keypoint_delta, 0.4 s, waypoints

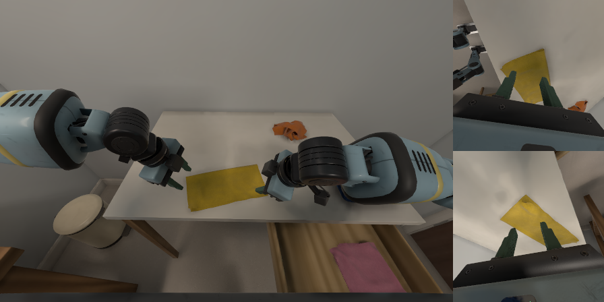R 109 386 247, -26 89 38, -42 25 -87, 48. L -131 379 259, 26 95 16, 28 -23 93, 50. Base. Head 0 46. Camera 1292, 0 72 70, 100 0 0

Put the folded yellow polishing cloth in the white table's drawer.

R462496491538507497501500509 L515495548521508463480499470 B500500500 E500500
